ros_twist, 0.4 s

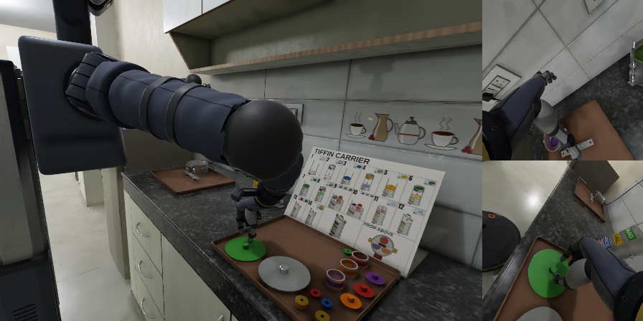R 394 -259 53, 0 0 -100, 14 99 0, 18, tips 15 24 125, 15 70 126, 7 44 74, -10 40 66, -22 39 60. L 630 281 317, 5 0 -100, -100 3 -5, 96, tips 15 36 106, 21 -129 107, 4 -131 108, -12 -130 105, -31 -124 85. Base. Camera -25 -742 426, 61 76 -23, 78 -62 4

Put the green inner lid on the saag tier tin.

right_twist: {linear: {x: -0.003, y: -0.002, z: -0.060}, angular: {x: 0.00, y: 0.00, z: 0.00}}
right_gripper: {position: 0.017}
right_thumb: {thumb_x: 0.000, thumb_y: 0.000, thumb_z: 0.000}
right_index: {index_x: 0.000, index_y: 0.000, index_z: 0.000}
right_middle: {middle_x: 0.000, middle_y: 0.000, middle_z: 0.000}
right_ring: {ring_x: 0.000, ring_y: 0.000, ring_z: 0.000}
right_little: {little_x: 0.000, little_y: 0.000, little_z: 0.000}
left_twist: {linear: {x: 0.000, y: 0.000, z: 0.000}, angular: {x: 0.00, y: 0.00, z: 0.00}}
left_gripper: {position: 0.096}
left_thumb: {thumb_x: 0.000, thumb_y: 0.000, thumb_z: 0.000}
left_index: {index_x: 0.000, index_y: 0.000, index_z: 0.000}
left_middle: {middle_x: 0.000, middle_y: 0.000, middle_z: 0.000}
left_ring: {ring_x: 0.000, ring_y: 0.000, ring_z: 0.000}
left_little: {little_x: 0.000, little_y: 0.000, little_z: 0.000}
cmd_vel: {linear: {x: 0.000, y: 0.000}, angular: {z: 0.000}}
